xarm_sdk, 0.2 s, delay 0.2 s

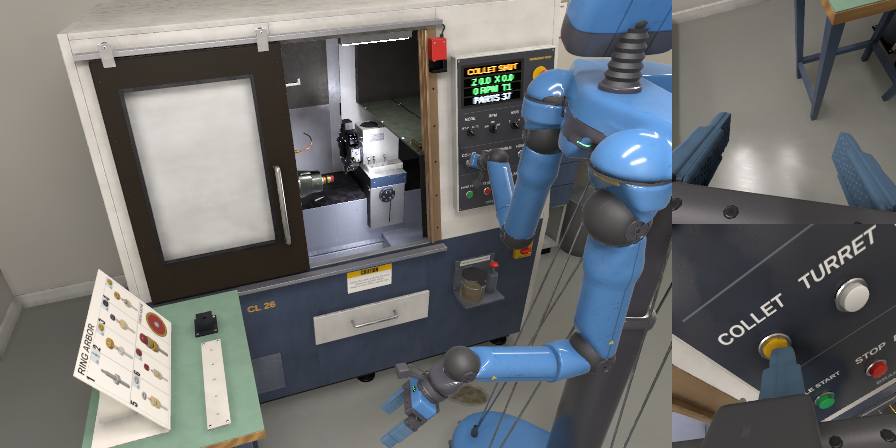R 148 -760 266, 20 -84 -50, -96 -5 -28, 0. L 495 327 126, 68 14 -72, -1 -98 -21, 94. Base. Camera 517 1015 1068, 9 -85 -52, -100 -8 -5
right.set_servo_cartesian([147.8, -759.6, 266.4, -150.4, -54.8, -111.6])
right.set_gripper_position(0)
left.set_servo_cartesian([494.7, 326.6, 126.1, -163.9, -41.6, -11.5])
left.set_gripper_position(850)
base.move(0.0, 0.0, 0.0)

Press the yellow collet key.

right.set_servo_cartesian([136.4, -734.1, 275.4, -150.2, -55.9, -111.0])
left.set_servo_cartesian([495.4, 324.9, 126.4, -163.7, -41.5, -11.6])
base.move(0.2, -0.6, 0.0)
